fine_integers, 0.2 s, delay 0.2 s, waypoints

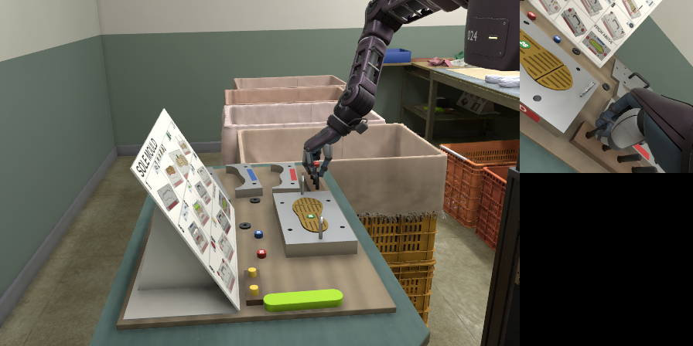R 321 -322 75, 0 0 -100, 100 -7 0, 2, tips 12 31 104, 20 46 106, 5 45 105, -8 34 52, -18 33 47. Base. Camera 607 784 483, -12 -93 -34, -99 13 -2
32125,-32206,7471,-23003,-21385,23,183,1230,3111,10397,2007,4559,10606,546,4549,10511,-785,3353,5197,-1768,3266,4701,0,0,0

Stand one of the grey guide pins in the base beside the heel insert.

32125,-32206,9471,-23003,-21384,23,60,1319,3745,10194,1905,4082,10401,522,4279,10394,-785,3353,4996,-1767,3315,4505,0,0,0
